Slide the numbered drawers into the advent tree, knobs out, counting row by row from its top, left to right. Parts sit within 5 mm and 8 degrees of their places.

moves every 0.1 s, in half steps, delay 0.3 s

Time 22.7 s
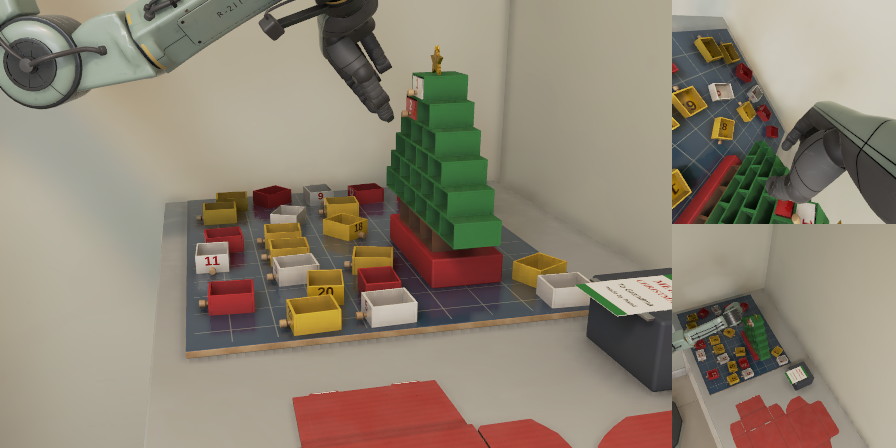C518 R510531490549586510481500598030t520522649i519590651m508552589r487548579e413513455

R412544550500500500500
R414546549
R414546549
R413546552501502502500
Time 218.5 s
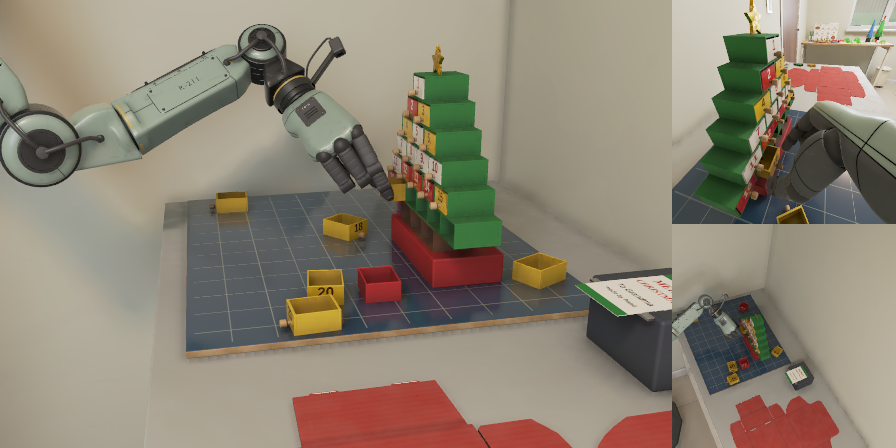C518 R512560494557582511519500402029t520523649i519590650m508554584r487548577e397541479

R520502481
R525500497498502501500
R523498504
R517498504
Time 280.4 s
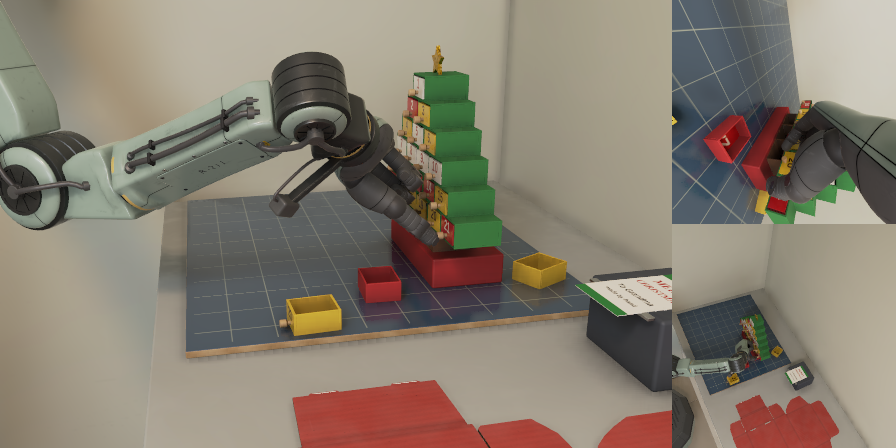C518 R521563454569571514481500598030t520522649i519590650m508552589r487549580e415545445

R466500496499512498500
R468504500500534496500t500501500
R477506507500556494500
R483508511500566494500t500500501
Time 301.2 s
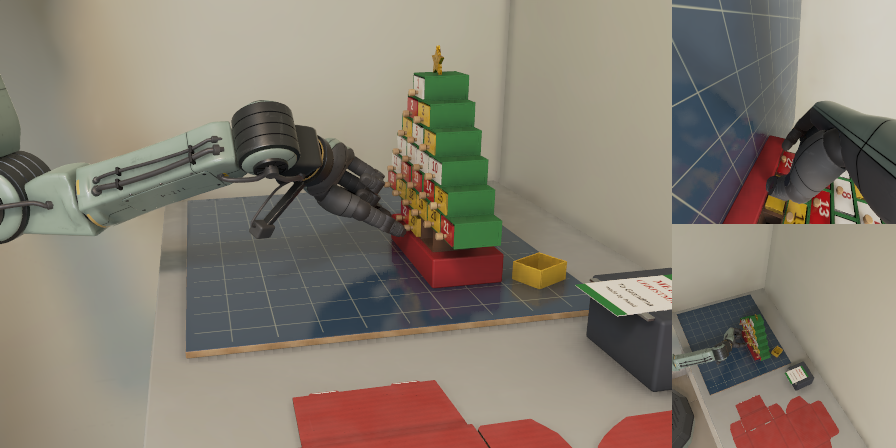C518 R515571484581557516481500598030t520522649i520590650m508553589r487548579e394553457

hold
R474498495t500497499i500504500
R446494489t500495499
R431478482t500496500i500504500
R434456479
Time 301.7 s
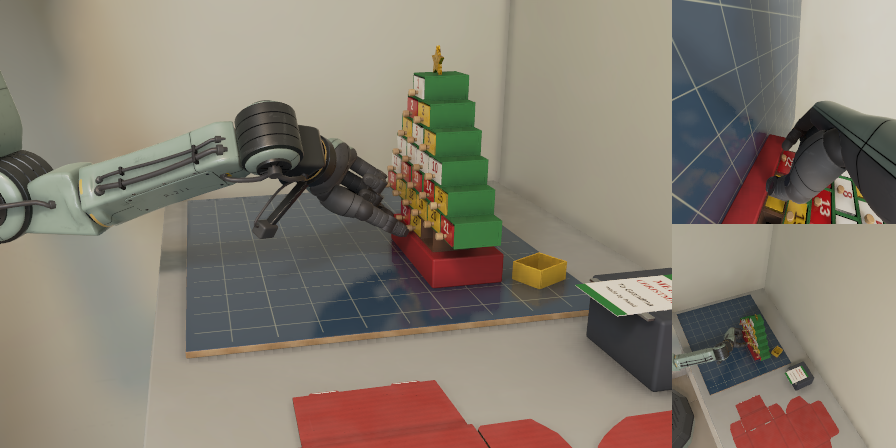C518 R515571484581557516481500598030t520522649i520590650m508553589r487548579e395553457

R456426476
R483402474
R510388477
R528382478
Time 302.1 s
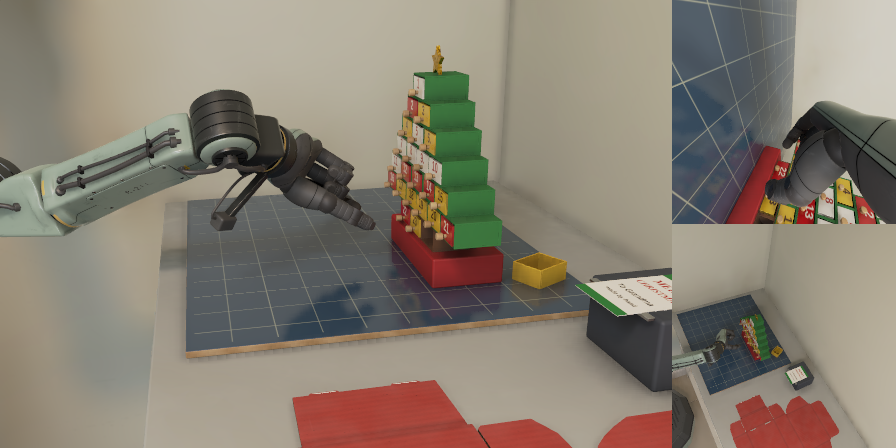C518 R502565481581557516481500598037t520518649i519594650m508553589r487548579e384555458

R538382481
R545384484501500502500
R548390485500506506500
R551396486498512512500
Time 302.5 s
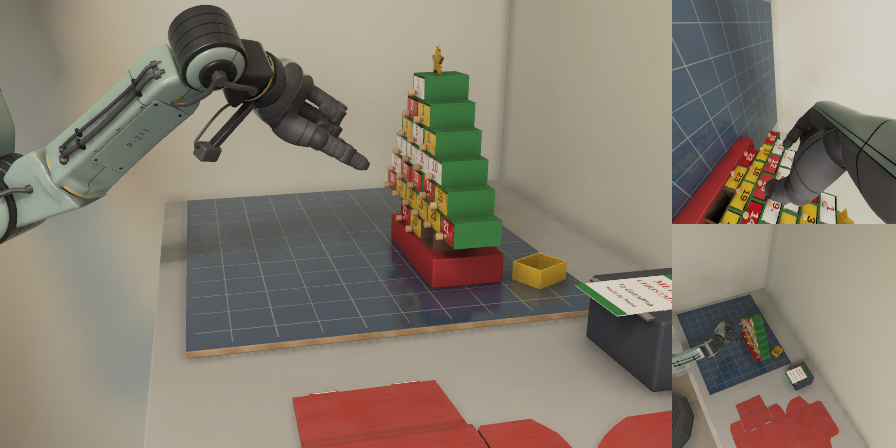C518 R501545476581557516481500598037t520518649i519594650m508553589r487548579e396552454

R555408487498518516500
R561416486497522520500
R569430485499526524500
R583452480500528526500
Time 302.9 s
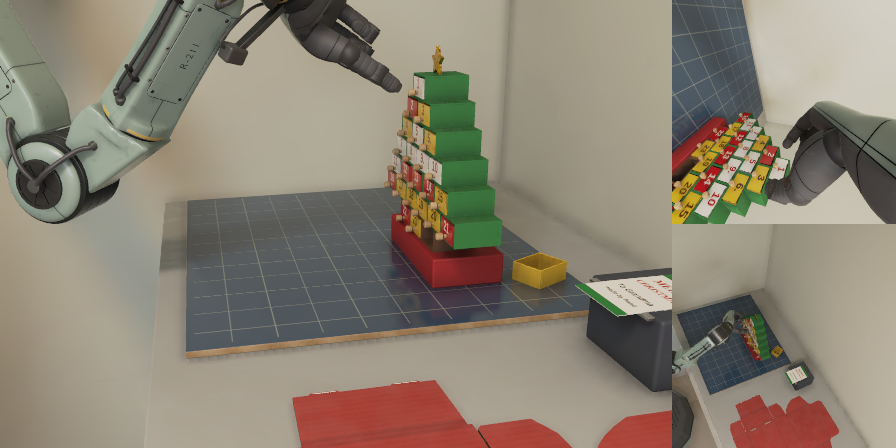C518 R512517472578561512485500599037t520518649i519594650m508553589r487548579e420542449

R592484477503530529500
R592526477504534533500
R586562479506538532500
R576582481508538531500
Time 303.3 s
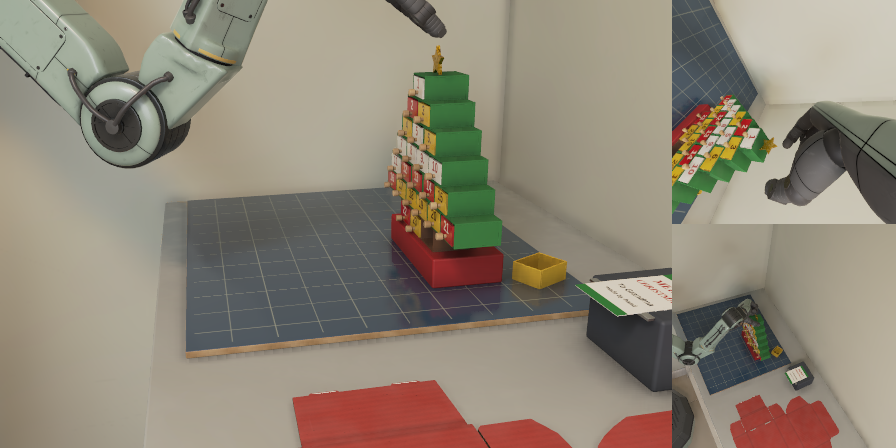C518 R528503468566575497504500600037t520518649i519594650m508553589r487548579e443525447

R566592482511538532500
R556594484512536530500
R551590486515534526500
R539576489512526519500
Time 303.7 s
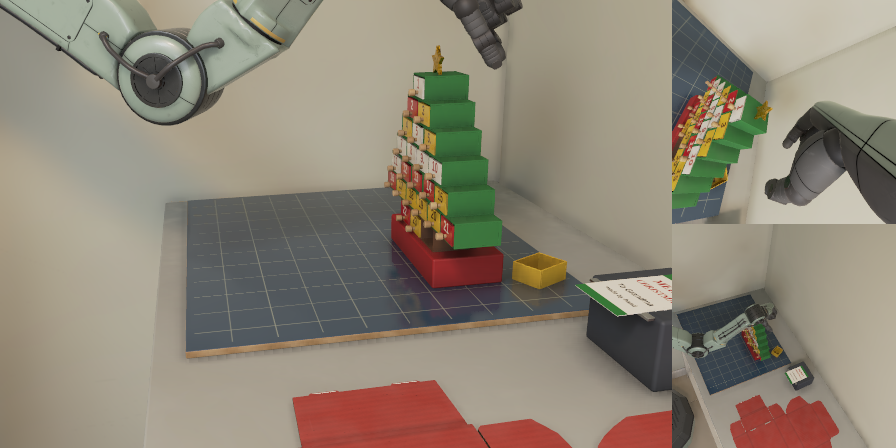C518 R546514463541590487531500595037t520518649i519594650m508553589r487548579e452515449

R526558490509518512500
R512532493505510507500
R503514497
hold
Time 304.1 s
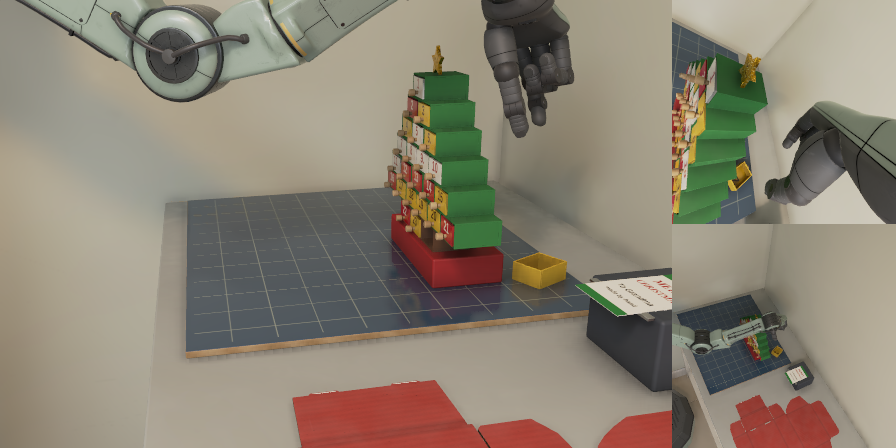C518 R556532460517598489553500585037t520518649i519594650m508553589r487548579e456509449

R498504501
hold
R500500500
Re500508500
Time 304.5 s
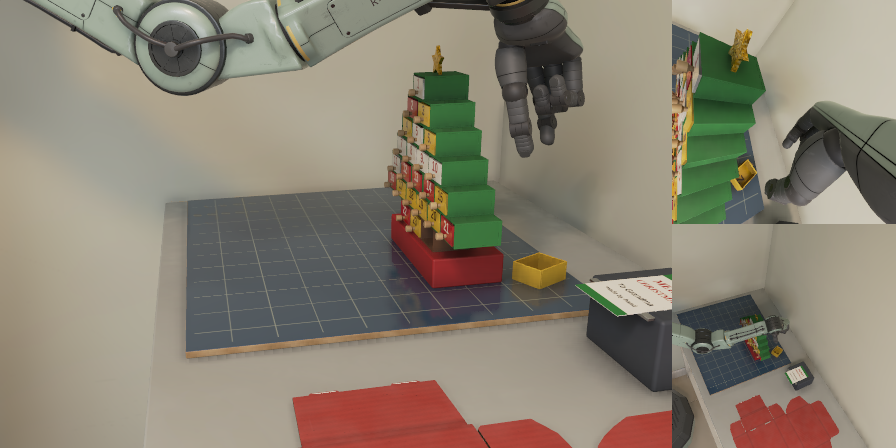C518 R558537459513599490557501582037t520518649i519594650m508553589r487548579e457508448

R500498500e502514499
Re504516500
Re506518500
Re508522499
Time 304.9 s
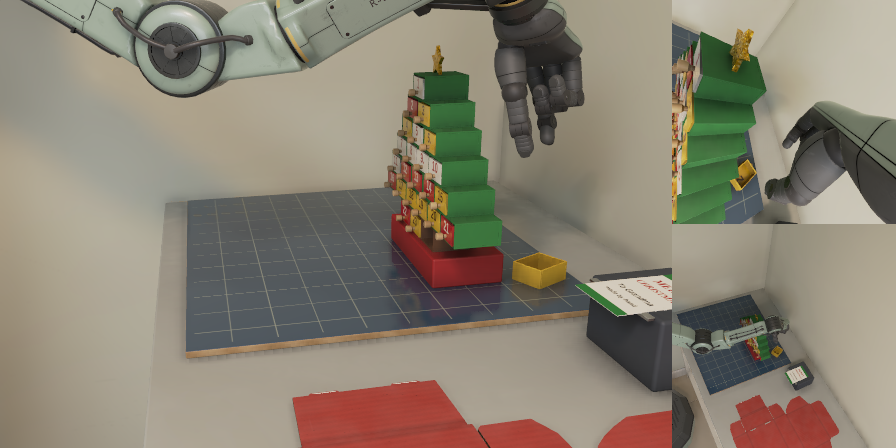C518 R558537459514599490557500582037t520518649i519594650m508553589r487548579e457509448

Re508522499
Re507520497
Re508520499
Re509520496
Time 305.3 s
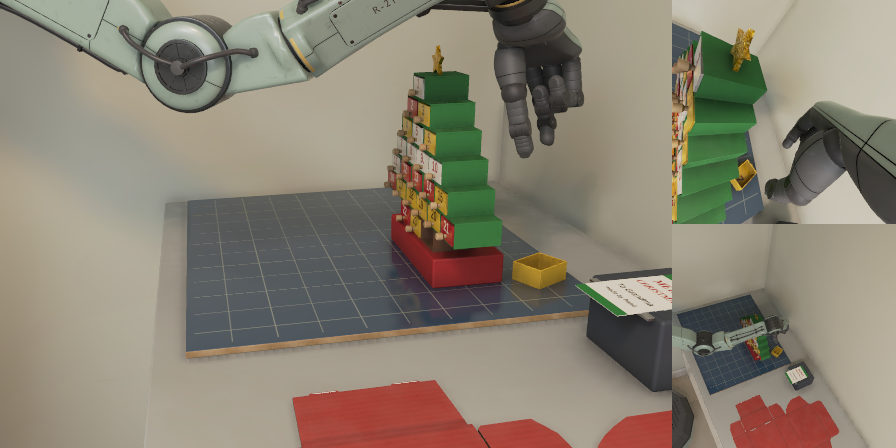C518 R558537459514598490557500582037t520518649i519594650m508553589r487548579e458513448

Re508520499
R500500500e506516500
Re504512500
hold
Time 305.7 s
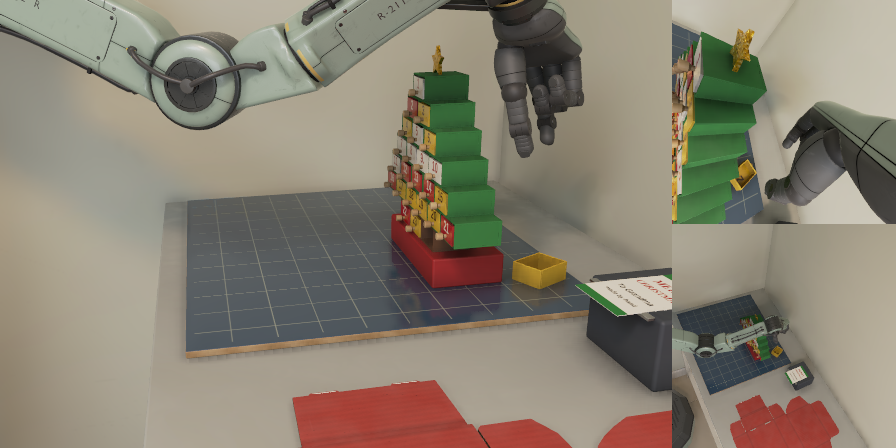C518 R558537459514599490557500582037t520518649i519594650m508553589r487548579e461518448

R500502500e502508499
Re500506500
hold
hold
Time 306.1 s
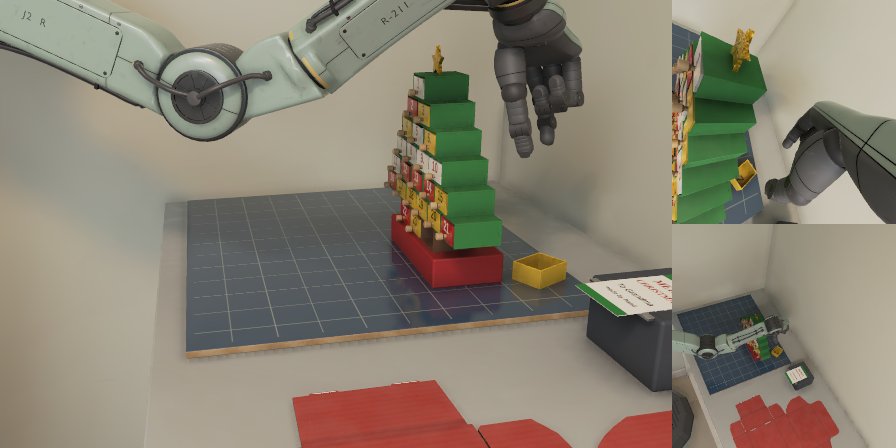C518 R558537459514599490557500582037t520518649i519594650m508553589r487548579e462520447

hold
R508522499504508505500
R520546496508516510500
R527570492514522514500
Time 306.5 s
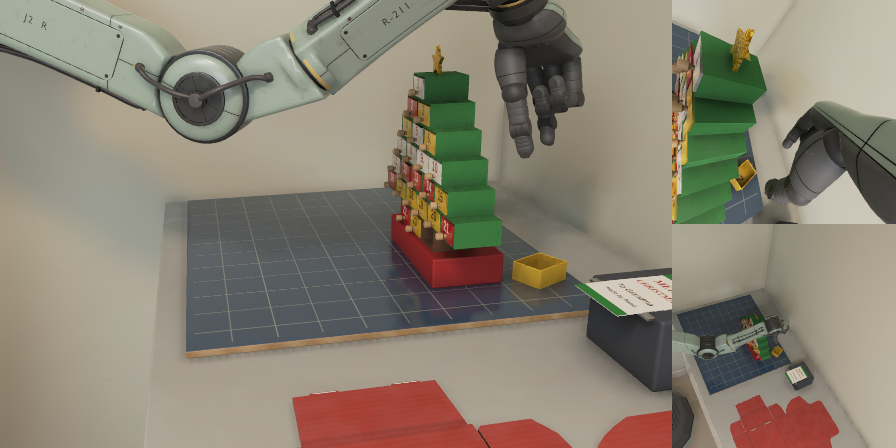C518 R558537459514599490557500582037t520518649i519594650m508553589r487548579e462521447

R530586490517526517500
R524596490517524517500
R519594493513520512500
R510576494509516507500
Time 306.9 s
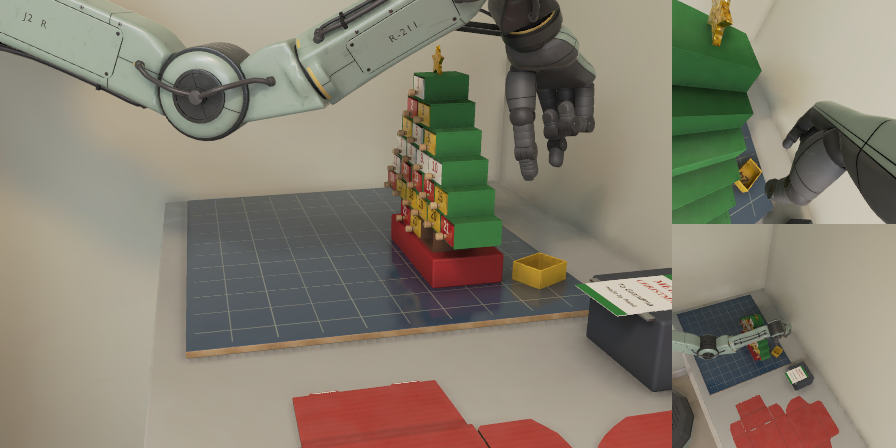C518 R561546458506600495565500576037t520518649i519594650m508553589r487548579e463520447

R503550497505510502500
R502524499
R500506500
hold
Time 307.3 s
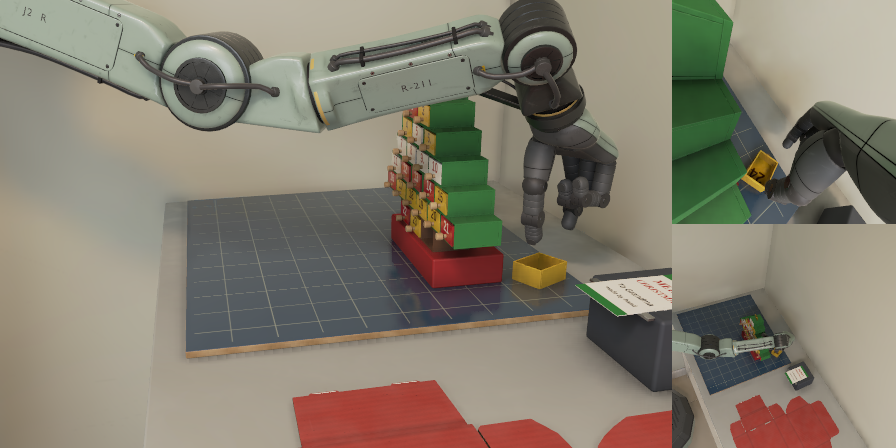C518 R565564457495600505575500566037t520518649i519594650m508553589r487548579e464517445

R500500500500500500500
hold
R500500500
R500502500
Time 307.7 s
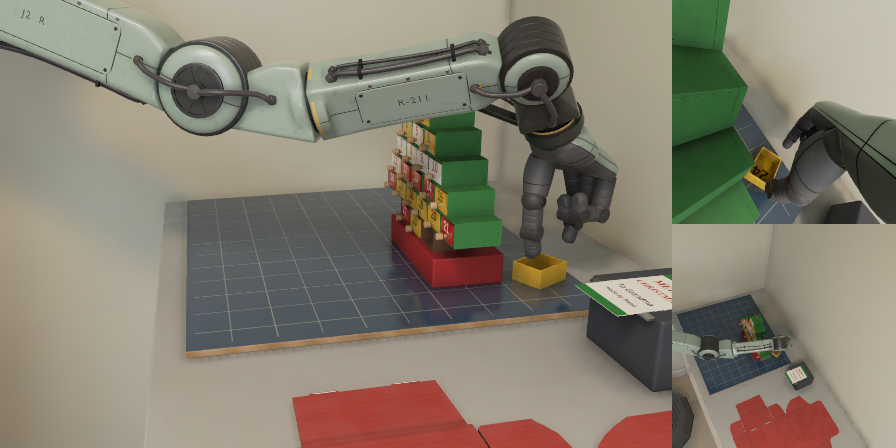C518 R565568457495600507577500563037t520518649i519594650m508553589r487548579e463518445

R499516498500502500500
R499530496500506500500
R497534497
R499530498
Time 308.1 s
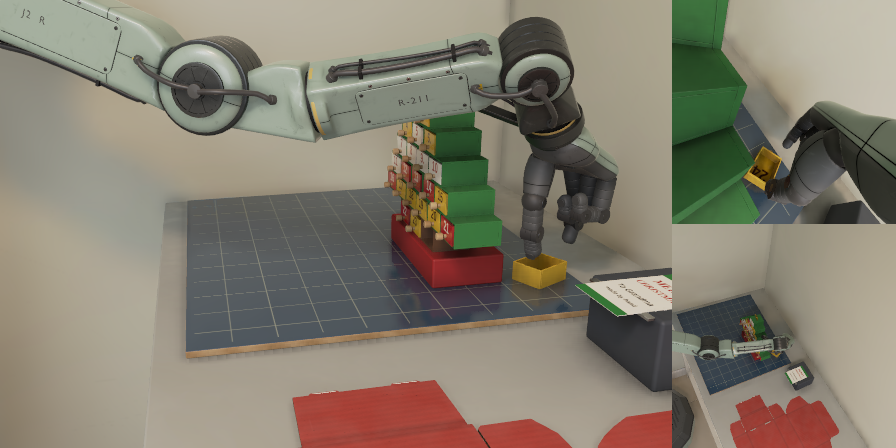C518 R565569457495600507577500563037t520518649i519594650m508553589r487548579e463518445

R500522500
R500512500500500500500
R500506500
hold
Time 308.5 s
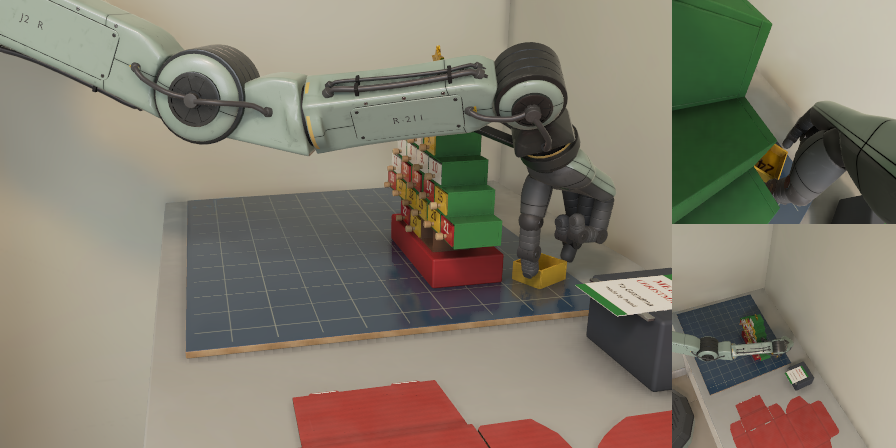C518 R565576457495600507579500561037t520518649i519594650m508553589r487548579e462520445

hold
R498502501t500503500i500499500
Rt500506500i500495500
R500502500t500506500
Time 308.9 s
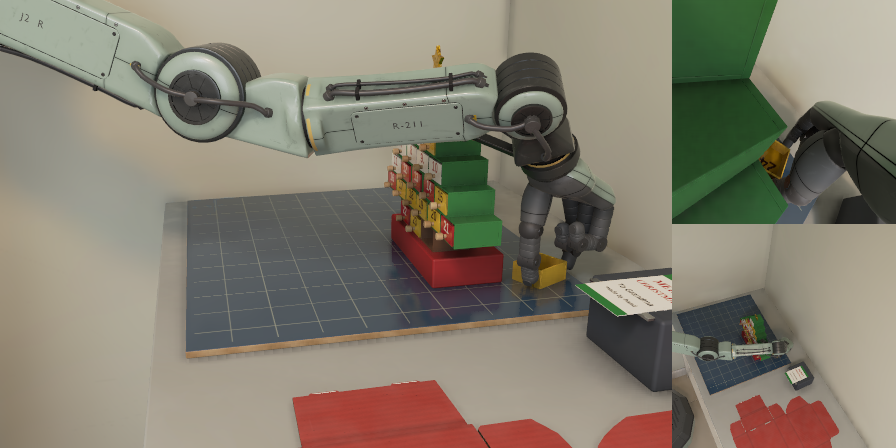C518 R565577457495600507579500561037t520518649i519594650m508553589r487548579e462520445

Rt500505500i500495500
Rt500502500i500498500
Rt500505499i501494499m500500498r500501498
Rt500509498i501491499m500500496r500500496
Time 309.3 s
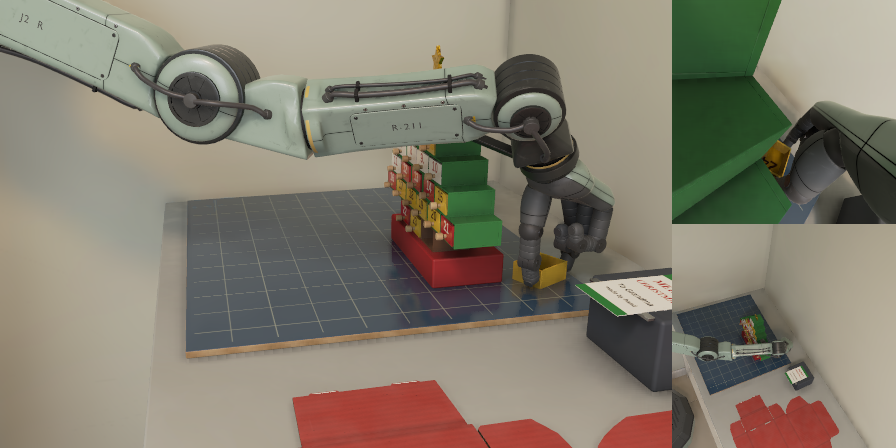C518 R565578457495600507579500561032t520521649i519592650m508553589r487548579e462520445

R500494500t501510498
R500470500500502500500t501511499i501490499m500500496r500500496
R500444500500504500500t501510499m500500496r500500497
R497428499500512500500m500500496r500500497
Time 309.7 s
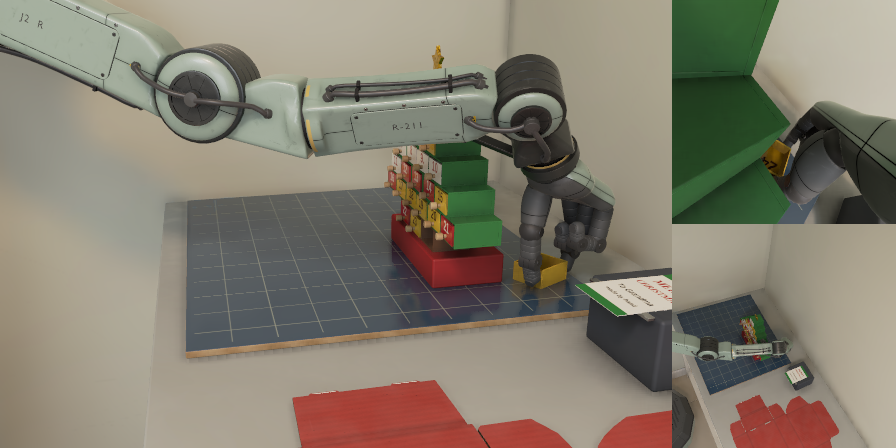C518 R565578457495600507579500561030t519522648i520591650m508553587r487548577e462520445

R495424498500522500500m500500496r500501497
R492424497501526502500
R487420490501528502500m500500496r500501497
R481416484500534500500
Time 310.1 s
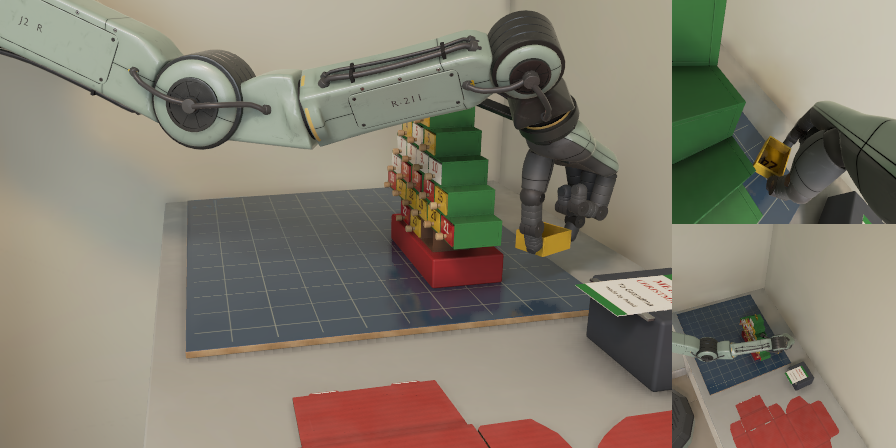C518 R564565456496600507583499555030t520523649i519591650m508553582r487548573e461522445

R473416481499538503500m500500497r500501497
R462416474499542503500m500501498
R452418465501546502500
R450438466501542502500r500502499
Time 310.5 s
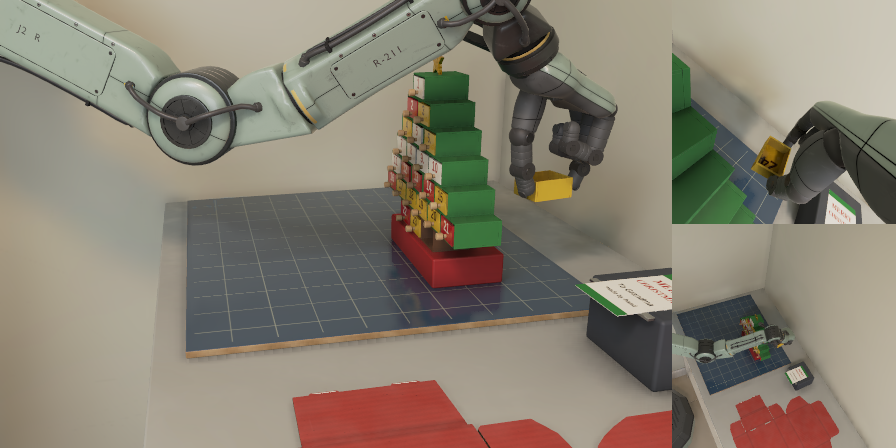C518 R562549454498600509593499537030t520523649i519591650m508553578r487549570e459527446

R455462473501534502500
R469482482499520503500
hold
hold
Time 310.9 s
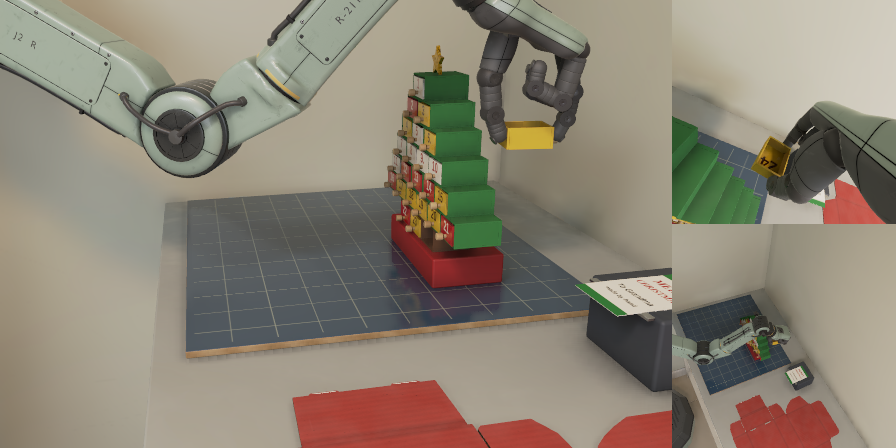C518 R552532448500600510600499505030t520523649i519591650m508554576r487551568e457530447

hold
hold
hold
R500502500e494498502
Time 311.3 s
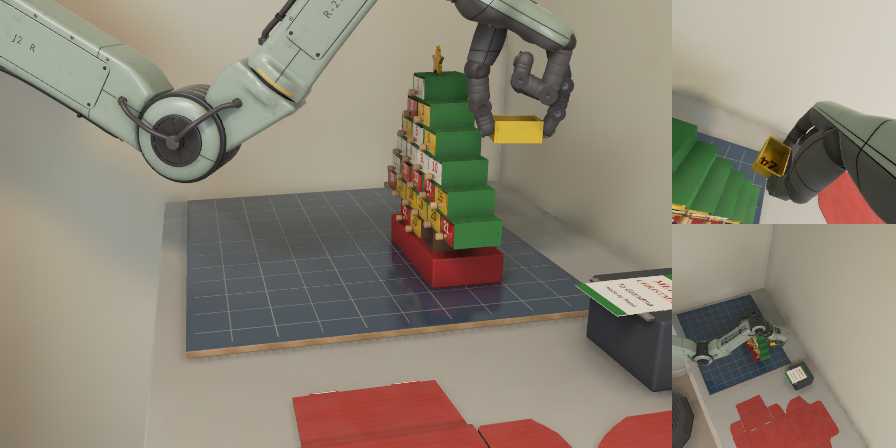C518 R548530445501600509600500496030t520523649i519591650m508554576r487552567e456532447

Re490492502
Re488488503
Re486488503
Re486488503
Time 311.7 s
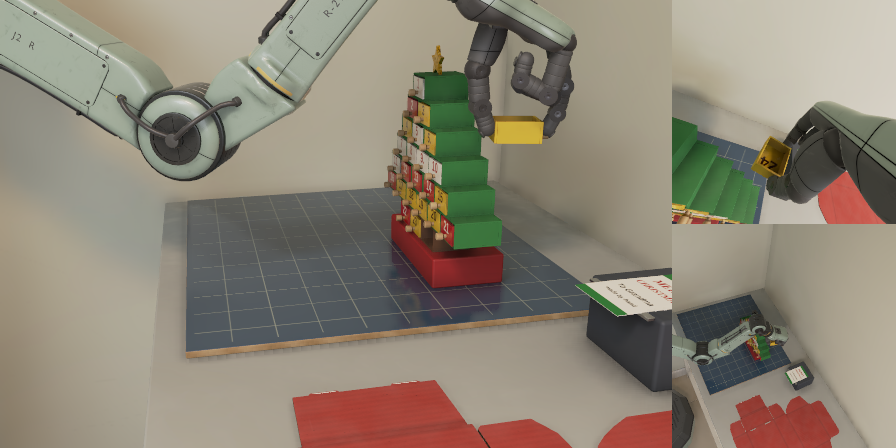C518 R548530445500600509600500496030t520523649i519591650m508554576r487552567e456531447

R500500500e488488503
Re490490502
R500498500
R500498500e496496501
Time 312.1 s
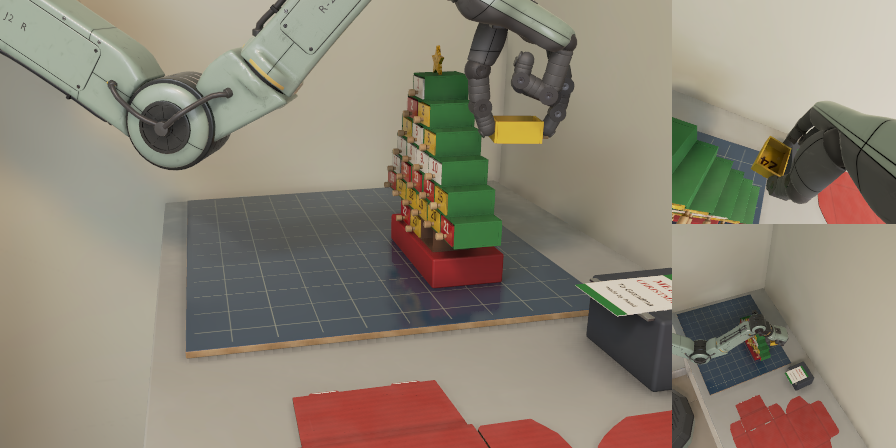C518 R548530445500600509600500496030t520523649i519591650m508554576r487552567e453528447

hold
hold
hold
hold
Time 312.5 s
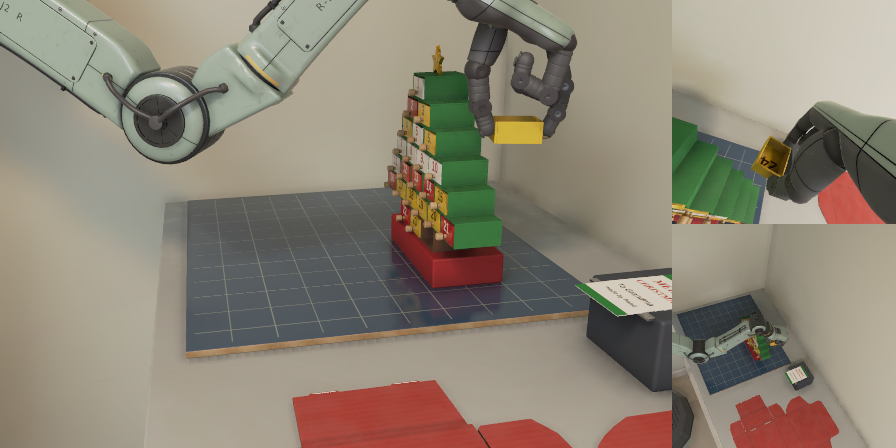C518 R548530445500600509600500496030t520523649i519591650m508554576r487552567e452527447

R477496490500514500500
R449498479500530500500
R419516476502544499500
R402536474500554500500
R399558478500558500500
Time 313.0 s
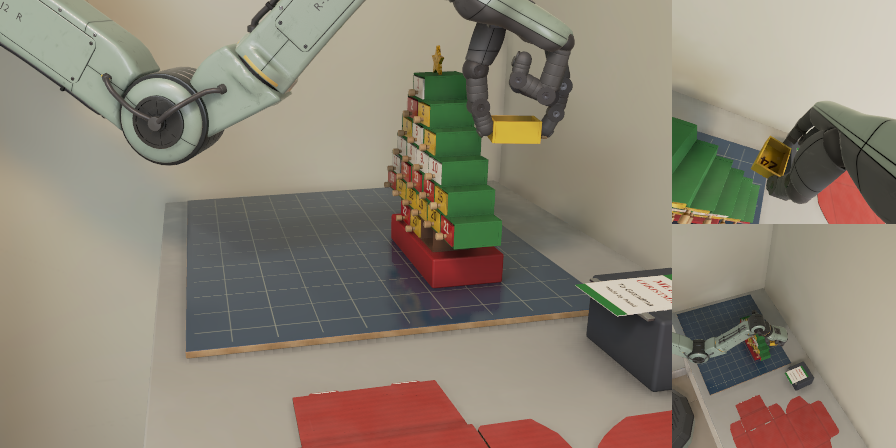C518 R546529444501600509600500492030t520523649i519591650m508554576r487552567e450528448

R407574483501560502500
R419588487499558503500
R433600488499554503500
R450608492499548503500
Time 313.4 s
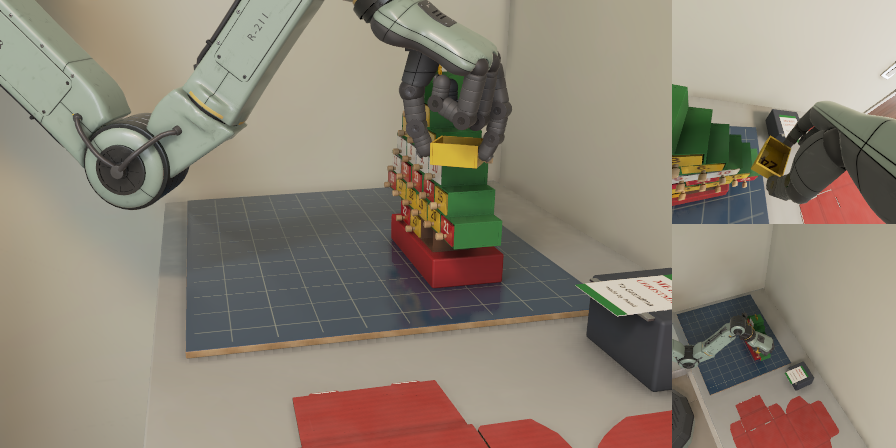C518 R527537439506599509589499455030t520523649i519591650m508554576r487552567e436543451

R468608495499542503500
R482592498499532503500
R491572499500522500500
R497550499500512500500
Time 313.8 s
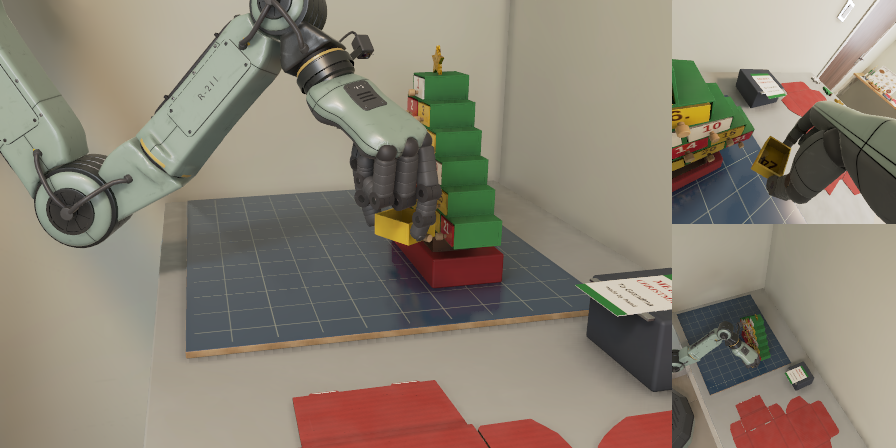C518 R513555436509599507566500425030t520523649i519591650m508554576r487552567e418555457

R498534501
R500520500
R500512500
hold
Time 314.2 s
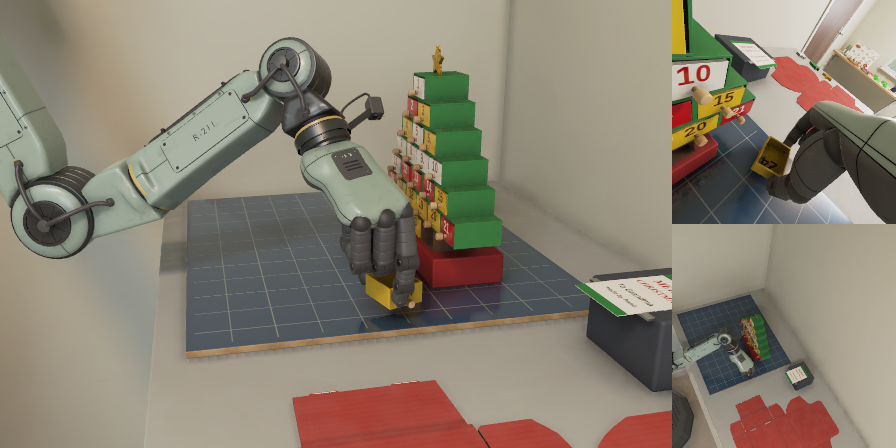C518 R510574435509599505549500413030t520523649i519591650m508554576r487552567e410559459

hold
hold
Rt500505499i501495499
Rt501500500i500499500
